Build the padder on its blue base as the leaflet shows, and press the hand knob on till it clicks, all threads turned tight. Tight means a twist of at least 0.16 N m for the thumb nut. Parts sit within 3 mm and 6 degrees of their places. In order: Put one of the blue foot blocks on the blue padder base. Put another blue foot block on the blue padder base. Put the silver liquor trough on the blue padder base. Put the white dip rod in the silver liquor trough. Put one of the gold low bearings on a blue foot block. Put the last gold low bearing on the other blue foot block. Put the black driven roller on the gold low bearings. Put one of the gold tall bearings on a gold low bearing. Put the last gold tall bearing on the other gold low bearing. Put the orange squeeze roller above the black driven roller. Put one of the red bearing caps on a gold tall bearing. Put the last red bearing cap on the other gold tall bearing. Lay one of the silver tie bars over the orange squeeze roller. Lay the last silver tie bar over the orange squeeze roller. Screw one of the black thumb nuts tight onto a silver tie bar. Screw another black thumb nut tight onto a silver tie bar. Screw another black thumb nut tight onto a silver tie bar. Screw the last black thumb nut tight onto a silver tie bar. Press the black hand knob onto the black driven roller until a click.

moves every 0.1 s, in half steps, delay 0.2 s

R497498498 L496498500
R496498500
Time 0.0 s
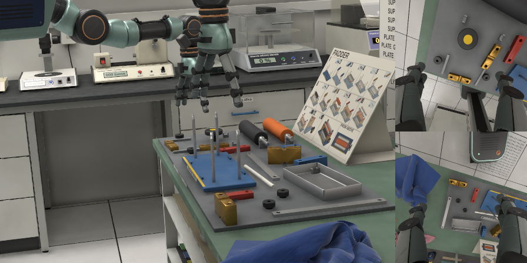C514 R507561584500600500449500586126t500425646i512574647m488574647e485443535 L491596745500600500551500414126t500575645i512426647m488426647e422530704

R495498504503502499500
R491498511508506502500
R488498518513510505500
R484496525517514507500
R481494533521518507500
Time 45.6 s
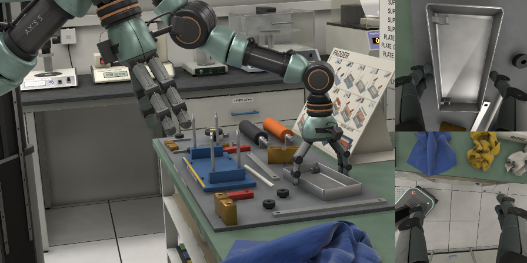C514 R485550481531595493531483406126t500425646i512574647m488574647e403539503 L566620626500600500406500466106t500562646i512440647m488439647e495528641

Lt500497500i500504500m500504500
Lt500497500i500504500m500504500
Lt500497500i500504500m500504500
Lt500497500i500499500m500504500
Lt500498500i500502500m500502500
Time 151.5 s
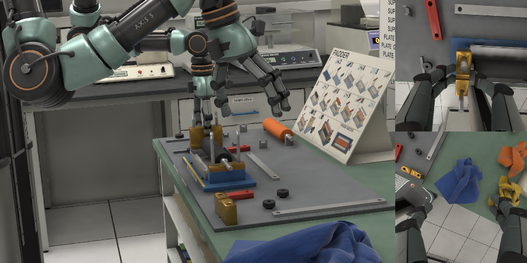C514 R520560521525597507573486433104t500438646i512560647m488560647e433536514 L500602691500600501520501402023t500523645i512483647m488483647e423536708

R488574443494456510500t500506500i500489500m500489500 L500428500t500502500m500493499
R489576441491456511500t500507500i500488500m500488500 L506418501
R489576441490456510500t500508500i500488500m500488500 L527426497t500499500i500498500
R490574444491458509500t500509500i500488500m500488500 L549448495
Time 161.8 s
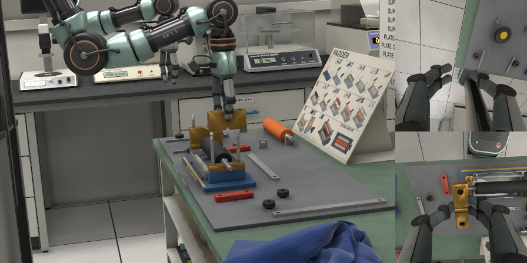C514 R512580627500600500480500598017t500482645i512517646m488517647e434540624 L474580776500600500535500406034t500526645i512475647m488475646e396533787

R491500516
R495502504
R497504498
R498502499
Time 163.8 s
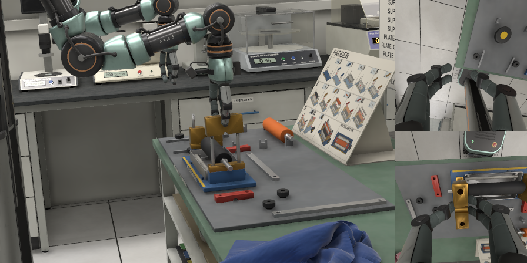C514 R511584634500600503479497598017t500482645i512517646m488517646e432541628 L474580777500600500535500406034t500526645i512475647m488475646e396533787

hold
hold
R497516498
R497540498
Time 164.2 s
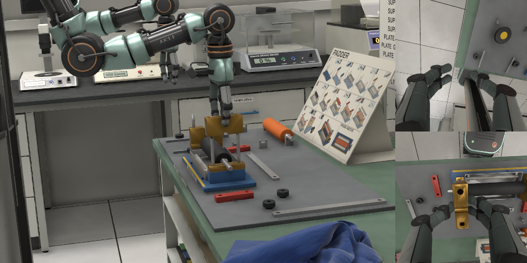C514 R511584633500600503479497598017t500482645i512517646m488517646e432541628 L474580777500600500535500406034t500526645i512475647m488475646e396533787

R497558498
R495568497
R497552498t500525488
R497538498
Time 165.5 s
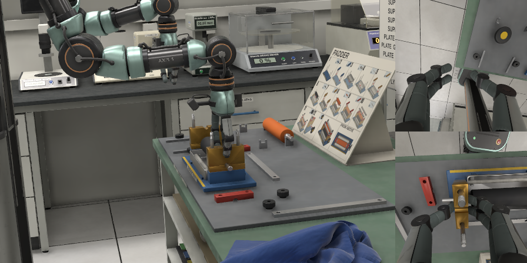C514 R511603634500600503480497598017t500482645i512517646m488517646e431541628 L474580777500600500535500406034t500526645i512475647m488475646e396533787

R497494498t500498500i500503500m500503500 L582504539501568498500
R497470496t500497500i500504500m500504500 L588504540501574498500
R497438496t500495500i500506500m500506500 L587504542501576498500
R494410494 L585504541501576498500
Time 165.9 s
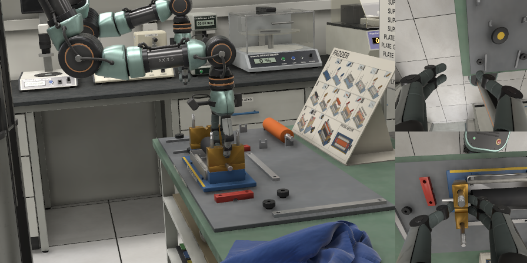C514 R511602634500600503480497598022t500480645i512519647m488519647e431541628 L488581783500600499497499400056t500537645i512464647m488464646e409535784

R490398492 L587504542501576498500
R486400481499500497500 L587504542503576499500
R484408468498500495500 L583504540504572497500
R497408460497500485500 L572502531502562497500
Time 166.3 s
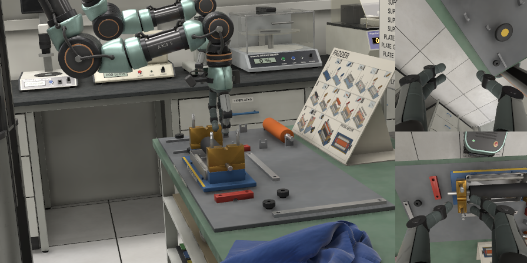C514 R510586633500600503479497598032t500475645i512525647m488525647e431541627 L507583792499600499445499416058t500538645i512463647m488463646e428531780

R513410459499500474500 L554500523501548498500
R519420467500500475500t500499501 L527500513501528498500
R513438477502500480500
R504466489501500489500t500499500
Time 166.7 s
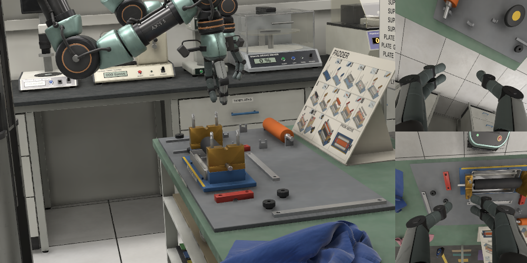C514 R510567625512599501479501598033t500475645i512525647m488525647e431542620 L522584800499600499415499448058t500538645i512463647m488463646e446522777

hold
R498498499
hold
hold
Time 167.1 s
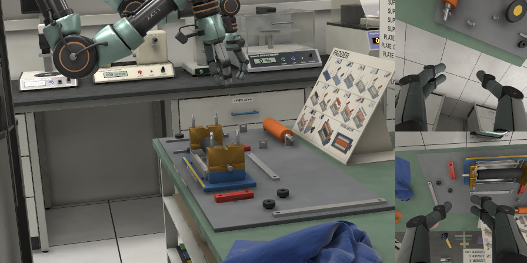C514 R512559622521598502480502598034t500474645i512525647m488525647e431541615 L523584800500600500412500452058t500538645i512463647m488463646e447521777

L498496499
L498494499
R497500496
hold
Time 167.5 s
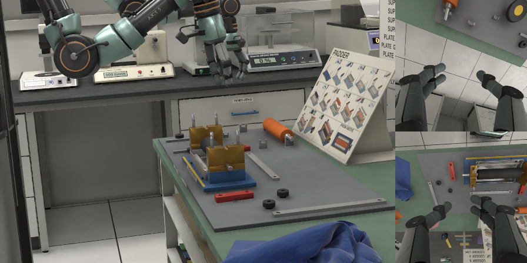C514 R513559622521598502480502598034t500474645i512525647m488525647e431541615 L523584800500600500412500452058t500538645i512463647m488463646e447521777

R498500499
hold
hold
B501499496
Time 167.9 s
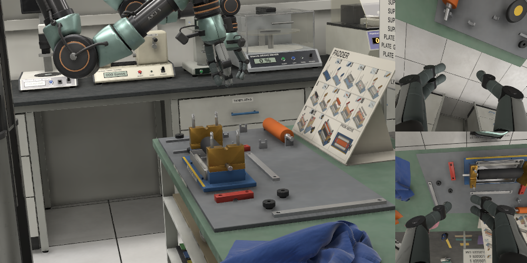C514 R513559622521598502480502598034t500474645i512525647m488525647e431541615 L523584800500600500412500452058t500538645i512463647m488463646e447521777

B503494483
L497496496 B507487465
B510481449
B512478438
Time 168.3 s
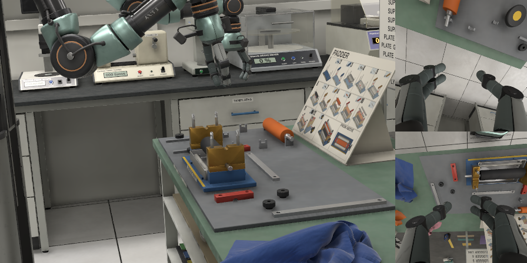C514 R511558618521598501483503598034t500474645i512525647m488525647e430541613 L527584795500600499411500455058t500538645i512463647m488463646e449521775

B512477436
B511478439
B510481448
B507487463
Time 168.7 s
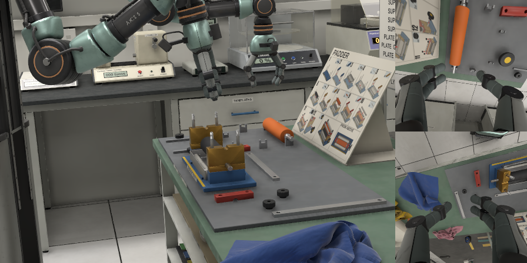C514 R503559585520598498500502600034t500474645i512525647m488525647e423541597 L551584757500600500404500471058t500538645i512463647m488463646e468521754

B503494482
hold
hold
L500500504
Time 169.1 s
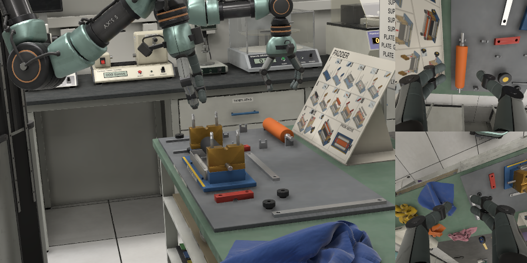C514 R495559570520598496510502600034t500474645i512525647m488525647e416541588 L558584737500600500402500480058t500538645i512463647m488463646e478521738

hold
hold
hold
R497498498
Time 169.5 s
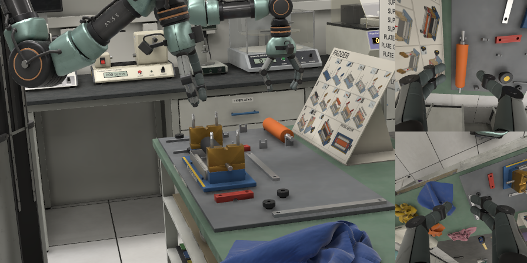C514 R496559572520598496509502600034t500474645i512525647m488525647e416541588 L559584739500600500402500480058t500538645i512463647m488463646e479521738

hold
hold
hold
R498502499 L498500499
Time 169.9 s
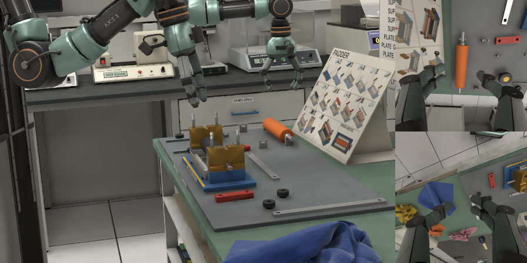C514 R496559571520598496509502600034t500474645i512525647m488525647e416541588 L558584738500600500402500480058t500538645i512463647m488463646e479521738

R498512499e504512500 L497510498e504510497
R497528498e504530500 L497526498e504528497
R496542500e502542501 L496542500e504540497
R497552501e499546502 L498552499e505540496
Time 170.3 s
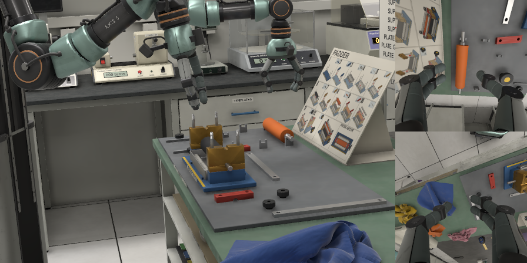C514 R496561571520598496509502600034t500474645i512525647m488525647e416542588 L558586738500600500402500480058t500538645i512463647m488463646e479522738

R500548500e501542503 L498548499e505540496
R498544499e502542501 L497542501e504540497
R498536499e503540499 L497536501e504538497
R496538500e503540499 L496538500e504540497
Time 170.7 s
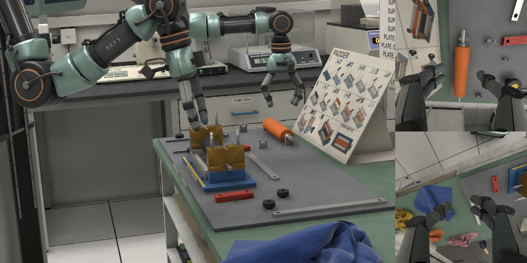C514 R496572571520598496509502600034t500474645i512525647m488525647e415551589 L559597738500600500402500480058t500538645i512463647m488463646e479531738

R497530501e508540498 L497530498e503540499
R498514499e508526498 L498514499e503526499
hold
hold
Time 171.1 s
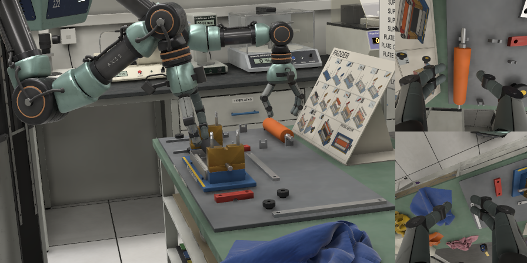C514 R496579571520598496509502600034t500474645i512525647m488525647e416560588 L558604738500600500402500480058t500538645i512463647m488463646e479540738

hold
hold
L492510523
L485524547
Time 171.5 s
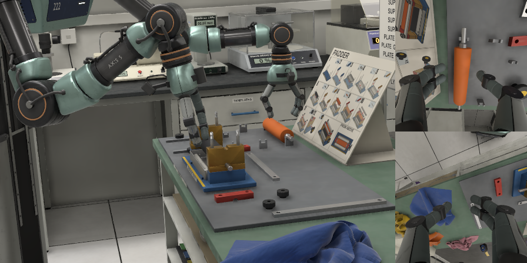C514 R496579571520598496509502600034t500474645i512525647m488525647e416561588 L558604738500600500402500480058t500538645i512463647m488463646e479541738

L484544557
L486556550
L490556531500502500500
L494546510
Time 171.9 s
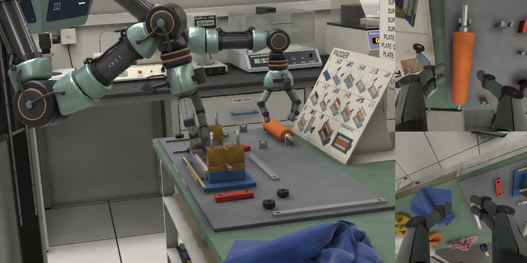C514 R496579571520598496509502600034t500474645i512525647m488525647e416561588 L556611747500600500402500480058t500538645i512463647m488463646e477541742

L497528498
L497516498
hold
hold
